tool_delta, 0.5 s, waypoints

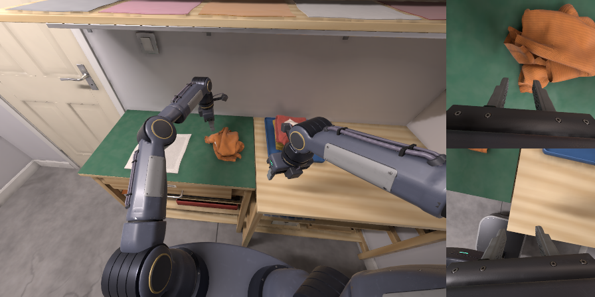R 184 477 301, -3 98 17, 98 0 19, 50. L -56 570 657, 15 99 2, 10 1 -100, 41. Base. Head 9 49. Camera 1459, 0 75 66, 100 0 0

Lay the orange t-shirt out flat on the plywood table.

R500500500 L491504551497493519496 E501500
